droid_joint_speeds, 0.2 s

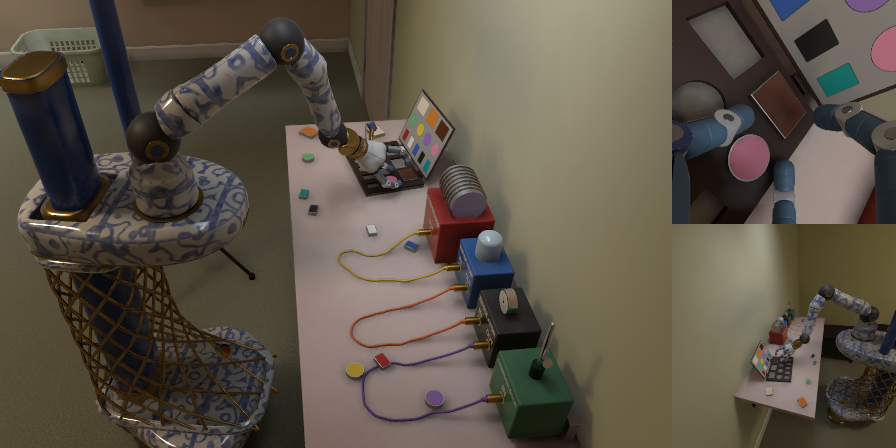R joints -27 54 12 107 22 -33 46, 583 344 45, 69 34 -64, 64 -71 30, 52, tips 0 -34 147, 29 17 146, -29 17 147. Torso joints 589. Base. Camera 573 -1028 1002, -9 76 -65, 99 12 0

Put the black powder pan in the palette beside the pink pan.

[0.04, -0.06, 0.03, 0.08, -0.08, -0.03, 0.01, 0.64, 0.000, 0.006, 0.000, -0.005, -0.002, 0.000, 0.008, -0.005, 0.000, 0.001, 0.000, 0.000, 0.00]
